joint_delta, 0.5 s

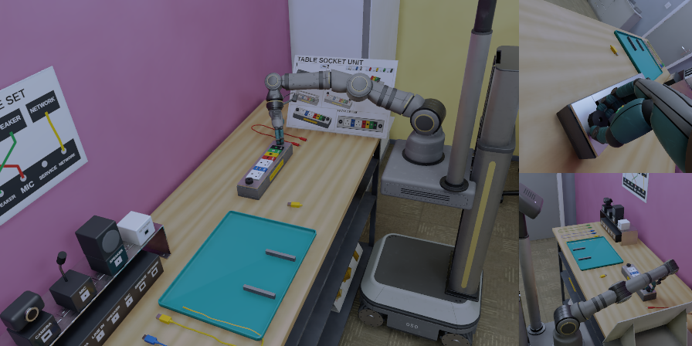R joints 6 66 46 34 -4 92 -93, 561 165 66, 0 0 -100, -37 93 0, 20, tips 12 23 104, 20 56 105, 5 56 104. Torso joints 444. Base. Camera -51 1486 900, 40 -73 -56, -90 -42 -10

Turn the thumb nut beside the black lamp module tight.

R619358499793560237663484t504526490i498488496m499489496 B500500500
